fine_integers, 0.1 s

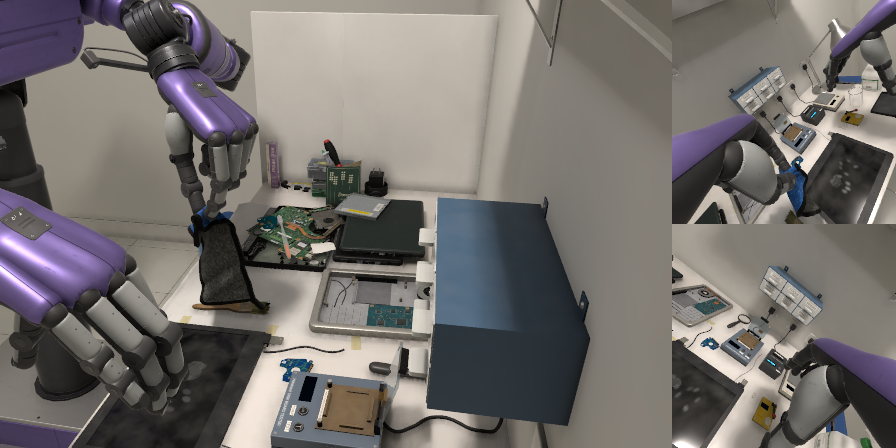R 659 -680 261, 0 0 -100, 100 0 0, 168, tips 26 -19 216, 37 182 218, 7 183 219, -22 184 213, -49 181 180. L 652 -299 297, -6 -13 -99, -91 42 0, 0, tips 28 -70 215, 28 -100 217, 11 -79 110, -18 -75 98, -39 -74 89. Camera 1042 -1152 725, -15 88 -46, 99 17 0
65875,-67985,26100,-22193,-22218,4,16800,2626,-1860,21616,3682,18240,21829,698,18314,21927,-2189,18385,21279,-4903,18078,18000,65161,-29859,29735,16317,-25462,1137,0,2826,-7029,21529,2817,-9952,21742,1149,-7863,10969,-1778,-7543,9792,-3857,-7353,8871

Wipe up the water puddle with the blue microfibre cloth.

65890,-68070,26142,-22185,-22186,31,16800,2613,-1849,21619,3689,18234,21832,691,18310,21930,-2195,18379,21282,-4907,18072,18004,65128,-29909,29764,16286,-25479,1084,30,2699,-7477,21427,2850,-9370,21555,1131,-7819,11005,-1837,-7516,9817,-3767,-7345,8867
